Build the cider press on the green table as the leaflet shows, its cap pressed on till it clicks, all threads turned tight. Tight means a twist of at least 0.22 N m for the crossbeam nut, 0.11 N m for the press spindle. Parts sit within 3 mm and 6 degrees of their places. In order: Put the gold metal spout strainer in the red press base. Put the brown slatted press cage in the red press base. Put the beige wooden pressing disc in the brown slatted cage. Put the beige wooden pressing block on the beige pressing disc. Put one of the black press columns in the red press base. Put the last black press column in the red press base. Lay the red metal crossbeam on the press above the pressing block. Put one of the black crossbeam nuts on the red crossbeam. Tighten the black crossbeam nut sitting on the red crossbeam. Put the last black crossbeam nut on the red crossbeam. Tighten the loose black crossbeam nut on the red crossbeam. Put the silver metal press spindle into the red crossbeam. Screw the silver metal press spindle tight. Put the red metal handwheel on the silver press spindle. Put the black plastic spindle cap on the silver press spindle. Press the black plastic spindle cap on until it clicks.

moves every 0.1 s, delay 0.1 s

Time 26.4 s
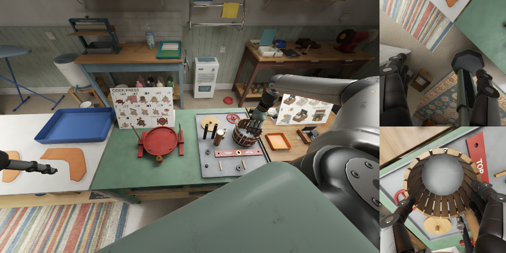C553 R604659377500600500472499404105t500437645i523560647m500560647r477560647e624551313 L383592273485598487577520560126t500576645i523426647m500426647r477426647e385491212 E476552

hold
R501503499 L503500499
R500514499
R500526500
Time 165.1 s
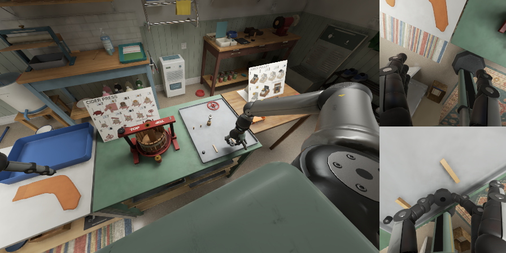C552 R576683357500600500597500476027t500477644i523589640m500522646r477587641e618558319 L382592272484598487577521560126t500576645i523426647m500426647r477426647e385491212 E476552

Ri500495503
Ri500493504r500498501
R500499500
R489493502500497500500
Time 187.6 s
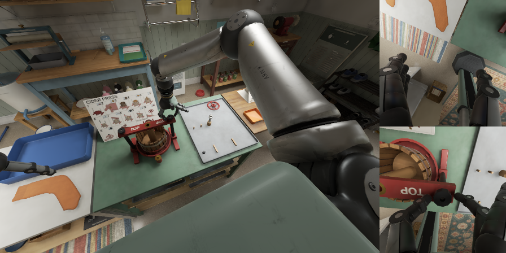C552 R476635373500600500579500561041t500470645i523602629m500529646r477602629e539525338 L383592272484598487577521560126t500576645i523426647m500426647r477426647e386490211 E476552

R503500499500462499500t500502500m500499500
R503501499500476499500t500505498i500499501m500491497r500499501e478509496
R503501499500490500500t500514495i500496503m500478491r500496503
Rt500524490i500493506m500465483r500493506
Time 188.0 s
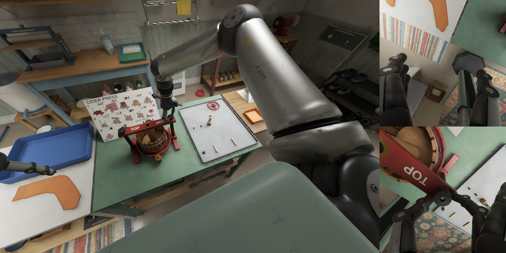C552 R476635373500600500539500592028t500475644i523601631m500522645r477601631e538523338 L383592272484598487577521560126t500576645i523426647m500426647r477426647e387490211 E476552

Rt500524490i500494505m500466483r500494505
Rt500526489i500494505m500465482r500494505
Ri500494505r500494505
Ri500494504r500494504
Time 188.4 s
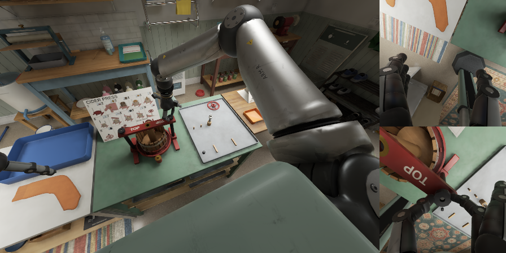C553 R475635373500600500539500592026t500476644i523595636m500521645r477595636e538523337 L383592272484598487577521560126t500576645i523426647m500426647r477426647e386490211 E476552

R504500498
Ri500496502r500496502
Ri500495503m500464482r500495503
Ri500494503r500494503
Ri500494503r500494503
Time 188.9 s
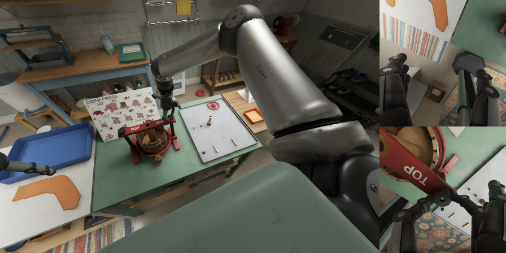C553 R476635373500600500540500592026t500477644i523587641m500521645r477587641e538523337 L383592272484598487577521560126t500576645i523426647m500426647r477426647e386490211 E476552

R504500498500502500500
R504500498500512500500i500495502r500495502
R504500498500525500500
R504501498500540500500e488527504
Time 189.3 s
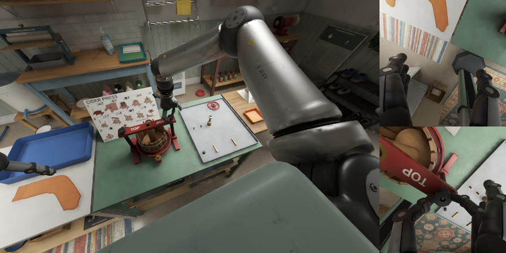C553 R476635373500600500551500586026t500477644i523580644m500521645r477580644e538523338 L383592272484598487577521560126t500576645i523426647m500426647r477426647e387490211 E476552

R505501498499552500500
R505501498499556501500
R505501497500558500500
R505501497500557500500e482517499
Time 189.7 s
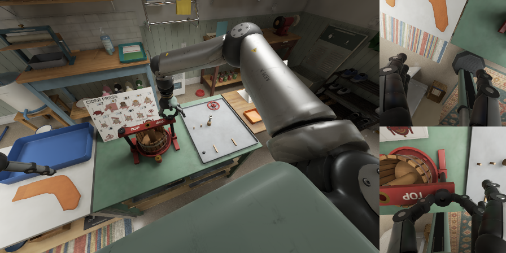C553 R476635373500600500596500527026t500477644i523579644m500521645r477579644e542531340 L383592272484598487577521560126t500576645i523426647m500426647r477426647e386490211 E476552

R504501497499558500500
R504501496499557500500
R504501496500556501500
R504501496500557500500e479512497
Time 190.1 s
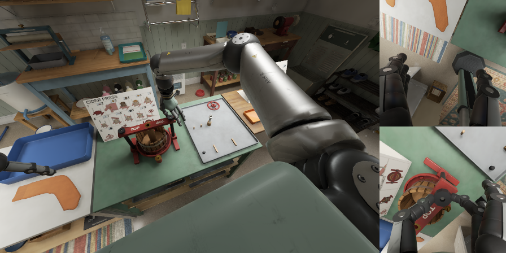C553 R476635373500600500582500443026t500477644i523579644m500521645r477579644e544536342 L383592272484598487577521560126t500576645i523426647m500426647r477426647e387490211 E476552

R503501497500557500500e478506496
R503501497500557500500e476502495
R503501497500557500500e476503495
R503501497500556500500e478506496
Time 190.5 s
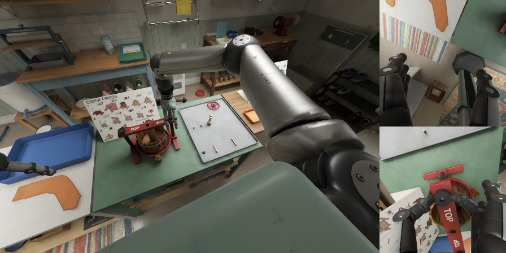C553 R476635373500600500509500400026t500476644i523579644m500521645r477579644e544538342 L383592272484598487577521560126t500576645i523426647m500426647r477426647e386490211 E476552

R503501498500556501500e478505496
R503501498500557501500e478505496
R503501498500556500500e478506496
R503501498500557500500e477507496
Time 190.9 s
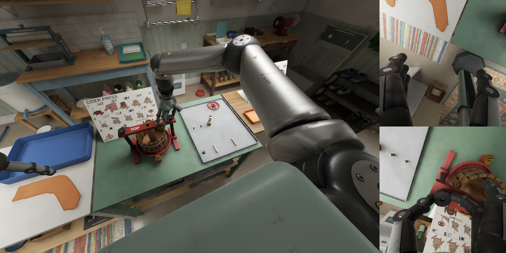C553 R476635373500600500430500428026t500477644i523579644m500521645r477579644e544538342 L383592272484598487577521560126t500576645i523426647m500426647r477426647e386490211 E476552

R503501499500558500500e478506496
R503501499500557500500e475504495
R504501499500557500500e478505496
R504501499500557500500e478506496
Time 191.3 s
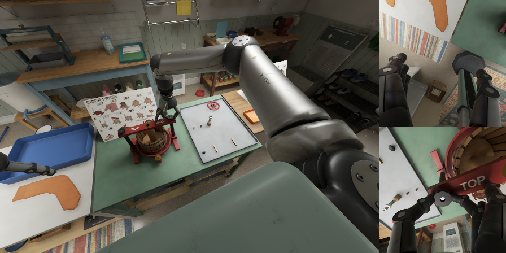C552 R475636373500600500402500519026t500477644i523579644m500521645r477579644e544538342 L383592272484598487577521560126t500576645i523426647m500426647r477426647e386490211 E476552

R504501499500556500500e476503495
R504501499500557500500e478507496
R504501499500555500500t500519493m500472488e478507496
R505501499500545500500t500507498m500490497e478507496
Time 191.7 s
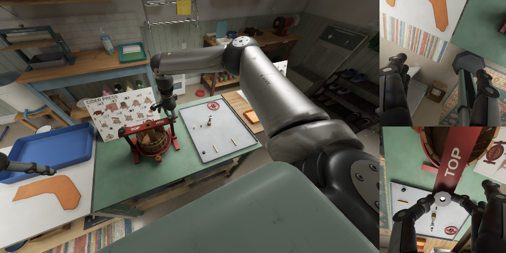C552 R475635373500600500449500586026t500477644i523579644m500521645r477579644e544538342 L383592272484598487577521560126t500576645i523426647m500426647r477426647e386490211 E476552

R505501499500531500500t500499500m500500501e478508496
R505501498500505500500m500501500
R504501498500481500500t500499500
R503501499500461499500m500500499
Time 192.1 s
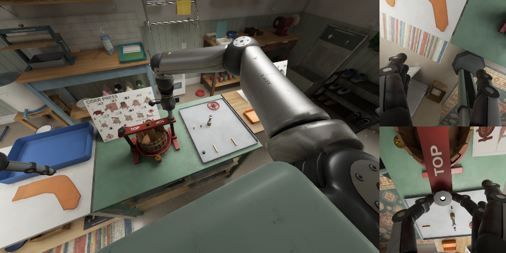C552 R476635373500600500465499594031t500475644i523579644m500524646r477579644e545539342 L383592272484598487577521560126t500576645i523426647m500426647r477426647e387490211 E476552

R502501498500448499500t500497500m500501500e472493493
R501500498500443500500t500494500i500508496m500504500r500508496
R502500498500443500500t500494500i500516491m500505500r500516491
R503501498500443500500t500496500i500516490r500516490e472492492
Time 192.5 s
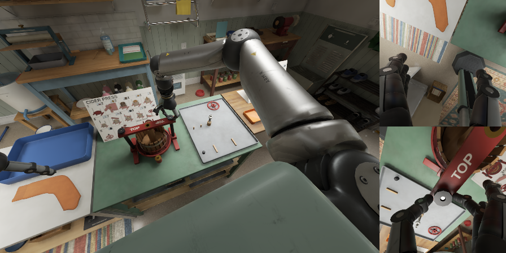C552 R475635373500600500410500543037t500471644i523583643m500527646r477583643e543534341 L383592272484598487577521560126t500576645i523426647m500426647r477426647e386490211 E476552

R503501498500443500500t500498501i500515490r500514490
R503500499500444500500i500510493r500510493
R503501499500444499500i500506495
R503501499501443499500i500502498r500504497e476503494
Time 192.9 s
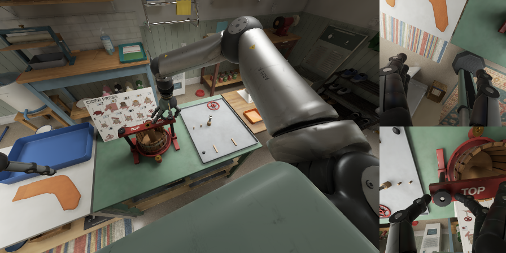C552 R475635373500600500409500458044t500468645i523601631m500530646r477600631e540528340 L383592272484598487577521560126t500576645i523426647m500426647r477426647e386490211 E476552

R503500498500444500500i500502498e479507496
R504501499500443500500i500503498e480509497
R504501499500443500500e480509497
R504501499500444500500e479507496
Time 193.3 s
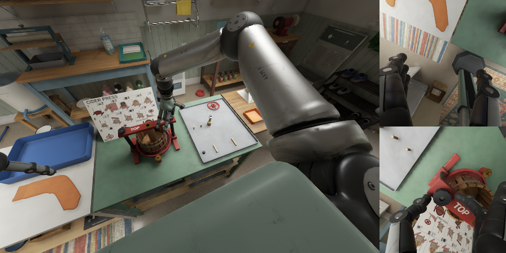C552 R476635373500600500473500404044t500468645i523601631m500530646r477603629e539526339 L383592272484598487577521560126t500576645i523426647m500426647r477426647e386490211 E476552

R503501499501444500500i500502498e479507496
R503500499501444499500i500501499e479508496
R504501499500445499500e479510497
R503501499500446500500e479509497
